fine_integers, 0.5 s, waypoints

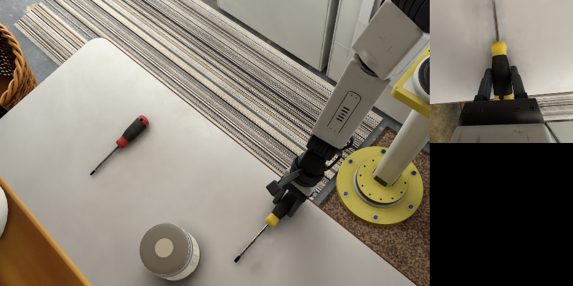R 532 -99 27, 62 -1 -79, -3 -100 -1, 33. Camera 719 50 927, -20 -38 -90, -68 72 -15
53187,-9861,2695,29672,-433,10263,3257

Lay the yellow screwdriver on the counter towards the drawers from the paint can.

53649,-13318,7216,29090,-6675,7781,2269
